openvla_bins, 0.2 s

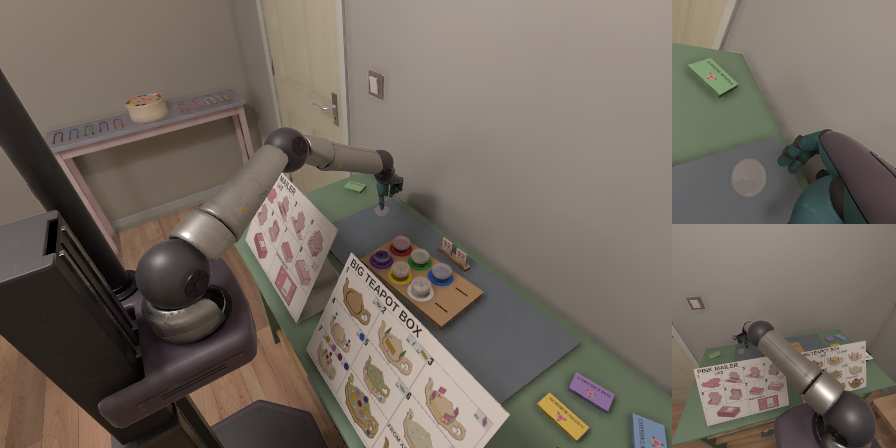R 174 -87 1257, 6 78 62, 40 -59 70, 64, tips 15 7 125, 24 86 126, 6 87 125, -10 40 66, -21 40 59. Base. Camera 816, -7 -78 -62

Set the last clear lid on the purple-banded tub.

126 132 146 128 132 131 169 128 128 128 128 128 128 128 128 128 128 128 128 128 128 128 128 128 128
